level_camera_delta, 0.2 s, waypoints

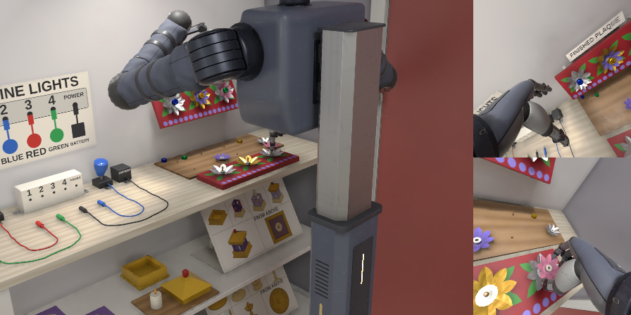R 108 618 1802, -11 99 3, 4 -2 100, 30, tips 15 15 125, 15 77 126, 6 44 70, -10 41 63, -21 40 56. L -231 369 1681, 0 100 0, 69 0 -73, 96, tips 15 12 123, 21 -106 124, 4 -106 125, -13 -107 122, -28 -104 102. Base. Camera 683, -1 35 94, 100 2 0

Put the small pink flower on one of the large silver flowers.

R499504500501500499485t500503500i500497500m500500500r500500500l501499500 L500500500 B500500500
